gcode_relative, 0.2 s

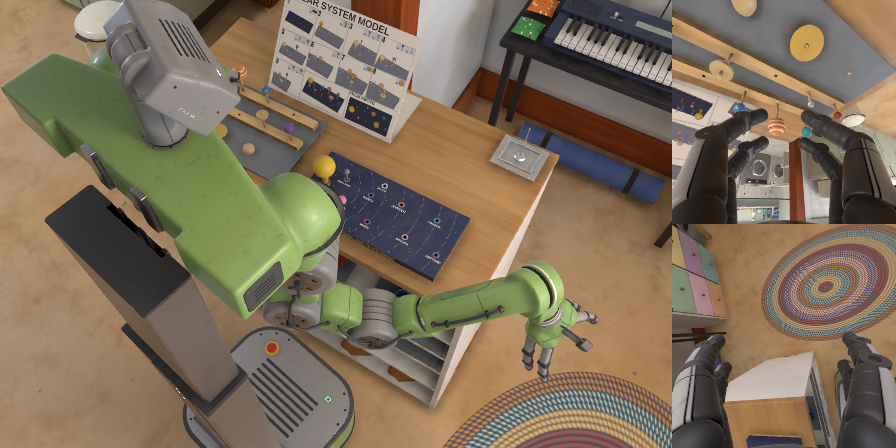R 378 -574 1076, 26 -33 -91, -96 6 -29, 126, tips 18 -74 147, 18 74 147, -18 74 147, -18 -74 147. L 429 476 1023, 41 32 -85, -62 78 0, 36, tips 18 26 146, 18 -26 146, -18 -26 146, -18 26 146. Base. Camera -215 -575 2260, 36 37 -85, 67 -74 -3

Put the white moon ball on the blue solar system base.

T2 G91 G1 X4.6 Y40.4 Z-22.0 A0.0 B-0.4 C2.9 S35.8
